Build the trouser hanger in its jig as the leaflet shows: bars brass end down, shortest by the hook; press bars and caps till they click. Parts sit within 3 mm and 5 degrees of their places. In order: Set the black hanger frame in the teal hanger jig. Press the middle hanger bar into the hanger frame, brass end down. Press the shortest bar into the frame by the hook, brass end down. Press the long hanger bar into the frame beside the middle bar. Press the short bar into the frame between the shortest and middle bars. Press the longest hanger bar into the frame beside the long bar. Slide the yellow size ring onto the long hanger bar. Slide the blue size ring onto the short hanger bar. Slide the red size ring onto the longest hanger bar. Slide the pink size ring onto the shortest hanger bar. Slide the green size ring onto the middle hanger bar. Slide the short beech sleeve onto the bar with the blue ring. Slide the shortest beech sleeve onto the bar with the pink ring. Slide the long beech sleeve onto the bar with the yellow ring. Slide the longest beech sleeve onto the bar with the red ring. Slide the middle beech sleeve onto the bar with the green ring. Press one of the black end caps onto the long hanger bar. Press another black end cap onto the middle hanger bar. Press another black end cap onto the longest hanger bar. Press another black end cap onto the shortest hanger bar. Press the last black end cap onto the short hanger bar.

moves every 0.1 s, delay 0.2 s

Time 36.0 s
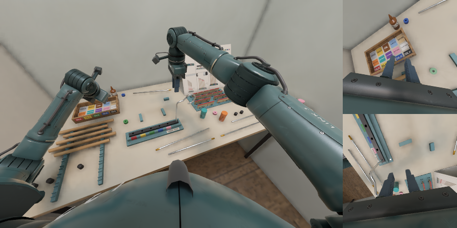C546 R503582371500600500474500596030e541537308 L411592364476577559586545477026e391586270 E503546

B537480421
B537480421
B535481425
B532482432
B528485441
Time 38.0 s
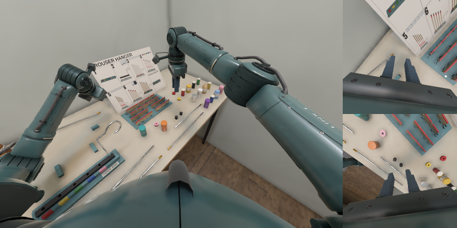C546 R503582371500600500474500596030e544537309 L407588362475580555592538487026e393585275 E503546

L483482489497483489500e496489507
L483482489497483490500e489482504
L484482489498483490500e484477502
L484482489498483490500e483476500
L484482489498483490500e484476499
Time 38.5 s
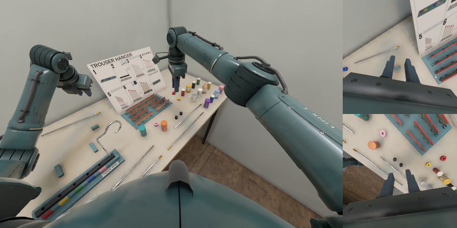C546 R503582371500600500474500596030e544538309 L399579356476586544597520514026e391580278 E503546

L484481489498483490500e485475498
L484482489498483490500e486477497
L483482490498483489500e486476496
L483483490498483489500e486475494
L483483490498484490500e486475492
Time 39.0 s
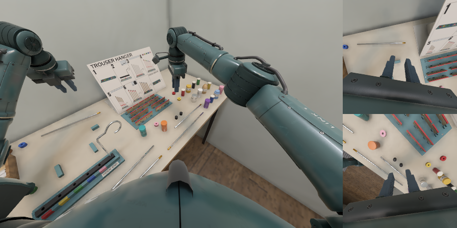C546 R503582371500600500474500596030e544537309 L390569350480592534590503544026e383568277 E503546

L481485491497484490500e488477492
L480488492498484490500e490480493
L479491494498483489500e492483493
L479500498498483490500e493487492
L481509503498483490500e495489495
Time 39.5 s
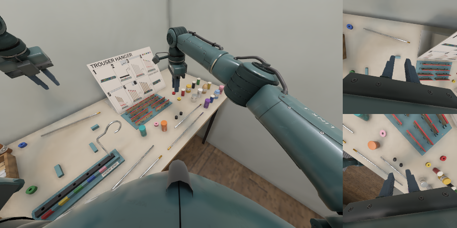C546 R503582371500600500474500596030e544537309 L382562346489596526575491566026e377556273 E503546

L487518506498483490500e496493495
L494522509498483490500e499498499
L498525510498483490500e501502502
L500525511498483490500e504507506
L502525511498483490500
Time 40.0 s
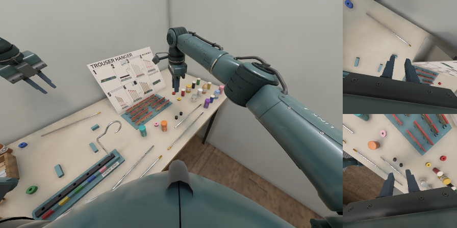C546 R503582371500600500474500596030e544537309 L374569348501598521545481587026e375551270 E503546

L503525511498483490500
L503524511498483490500
L503524511498484490500
L504524511498484490500
L504525511498483489500
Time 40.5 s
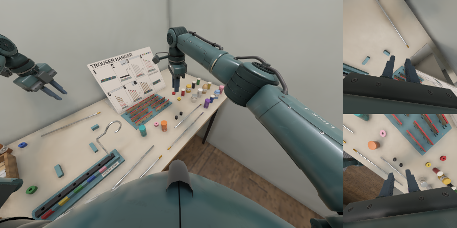C546 R503582371500600500474500596030e544537309 L374582353513597519513479597026e377556274 E503546

L504524511498483489500
L504524512498483490500
L504523512498483490500
L503524511498483490500
L503525511498483490500
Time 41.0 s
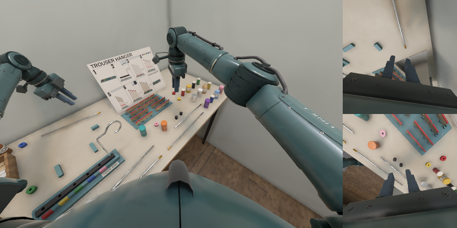C546 R503582371500600500474500596030e544537309 L376594360526594522480483596026e381561277 E503546

L503524512498483490500
L504524511498483490500
L503525510498484490500
L502527507498486491500
L502527505498488493500
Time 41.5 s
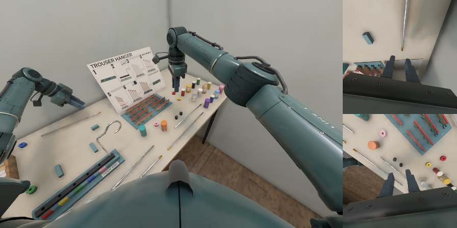C546 R503582371500600500474500596030e544537309 L378607365536589528449494586026e385566280 E503546

L501517503499492496500
hold
L500500500
hold
L500503500
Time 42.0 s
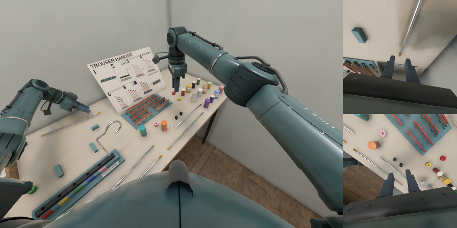C546 R503582371500600500474500596030e544537309 L378615368540586532437501577026e388569282 E503546

L500514502
L501526503
L501526503
L501519501
L500512500
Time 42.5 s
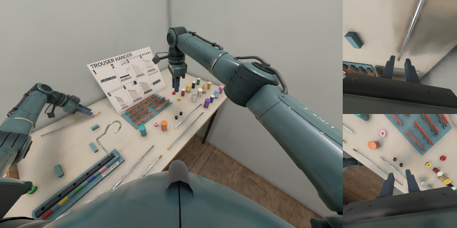C546 R503582371500600500474500596030e544537309 L378622368540586532437501577026e390570283 E503546

L500510500
hold
L500506500
hold
hold
L500503500499500500475
